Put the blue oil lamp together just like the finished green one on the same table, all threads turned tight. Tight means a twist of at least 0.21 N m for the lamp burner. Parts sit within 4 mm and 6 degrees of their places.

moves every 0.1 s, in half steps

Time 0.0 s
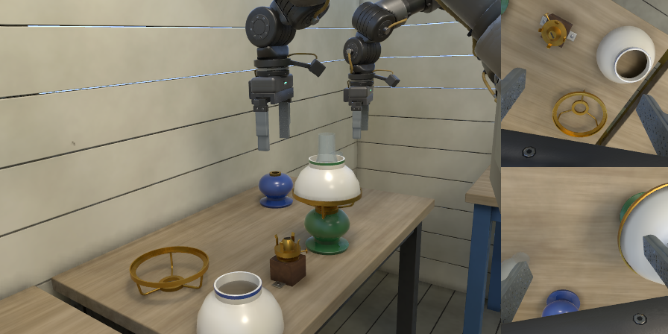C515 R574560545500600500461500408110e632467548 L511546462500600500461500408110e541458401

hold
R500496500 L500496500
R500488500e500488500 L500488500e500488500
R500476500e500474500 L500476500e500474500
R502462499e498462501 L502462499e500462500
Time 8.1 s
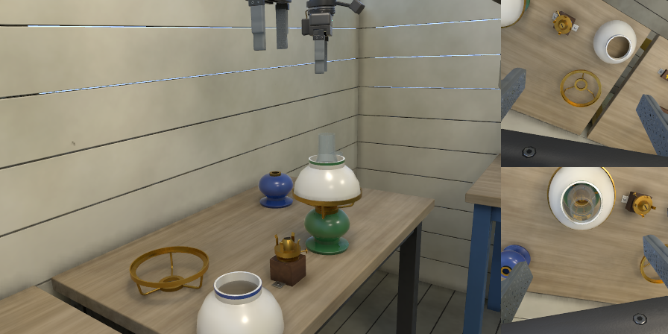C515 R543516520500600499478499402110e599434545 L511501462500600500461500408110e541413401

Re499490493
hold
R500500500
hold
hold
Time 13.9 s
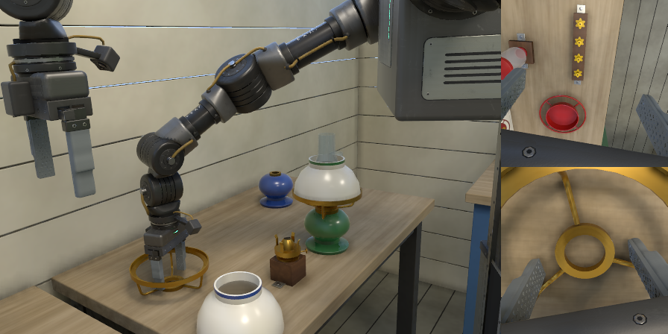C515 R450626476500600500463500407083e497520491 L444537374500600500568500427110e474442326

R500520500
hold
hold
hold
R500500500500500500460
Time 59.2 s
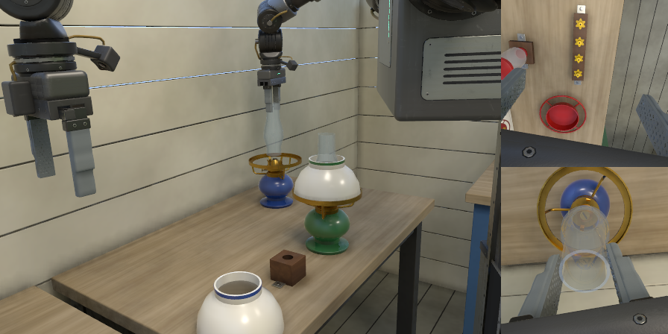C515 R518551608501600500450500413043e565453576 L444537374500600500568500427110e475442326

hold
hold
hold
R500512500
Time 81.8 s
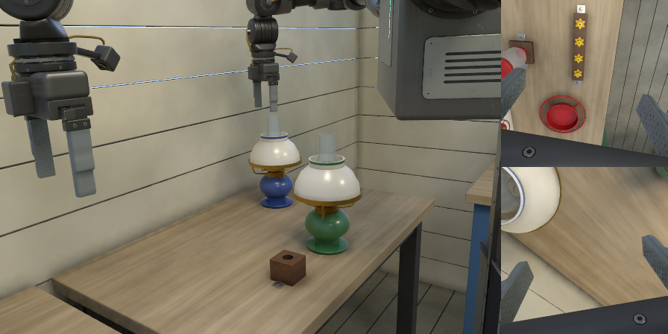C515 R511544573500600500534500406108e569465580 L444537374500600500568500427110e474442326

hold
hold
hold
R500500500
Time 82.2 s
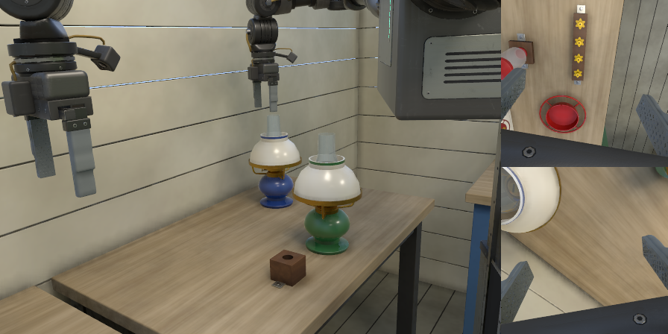C515 R511544573500600500534500406108e569465580 L444537374500600500568500427110e474442326

hold
hold
hold
hold
hold
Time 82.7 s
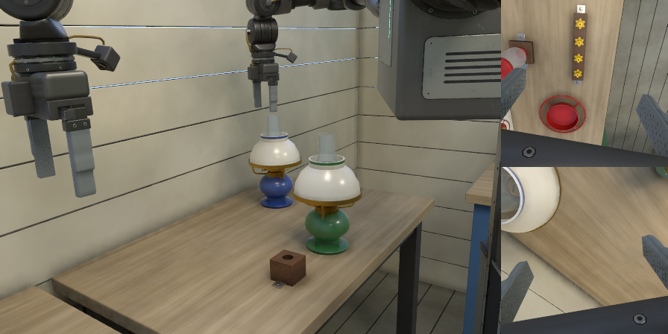C515 R511544573500600500534500406108e569465580 L444537374500600500568500427110e474442326

done
